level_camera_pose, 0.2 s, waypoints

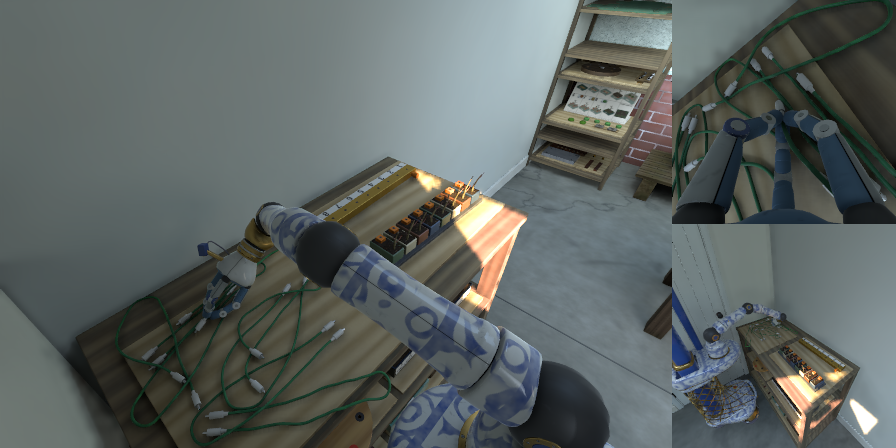R -303 655 512, -57 62 -53, 8 69 72, 2, tips 0 -10 147, 7 4 148, -9 3 147. Base. Camera 1537, -2 63 78, 100 3 0
R424664378443562447508569572002t500500500i500500500m500500500 B500500500

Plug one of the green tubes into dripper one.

R424664378443562447508568572000t500513493i483489489m516492490
